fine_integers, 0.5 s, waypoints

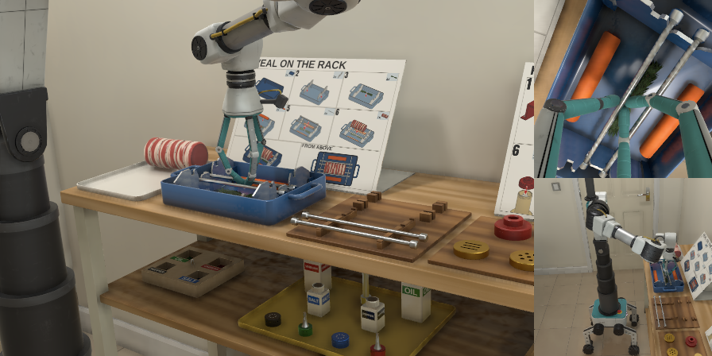R 467 -92 841, 0 2 -100, -100 -7 0, 6, tips 0 -11 199, 7 6 197, -7 6 198. Base. Camera -532 -1060 1251, 71 65 -28, 66 -75 -6
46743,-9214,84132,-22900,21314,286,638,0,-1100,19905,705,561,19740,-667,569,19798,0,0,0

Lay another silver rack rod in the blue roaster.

46744,-9230,84140,-22902,21315,282,1323,0,-1410,19919,985,712,19708,-971,731,19786,1,4,0
